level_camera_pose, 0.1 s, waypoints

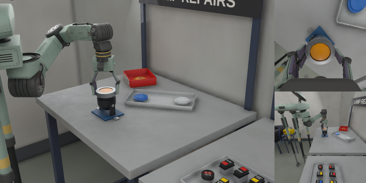R -147 507 1294, 0 100 0, 100 0 -9, 83. Base. Camera 615, -1 37 93, 100 3 0
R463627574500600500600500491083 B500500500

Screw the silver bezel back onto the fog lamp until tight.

R463627574500600500584500446070
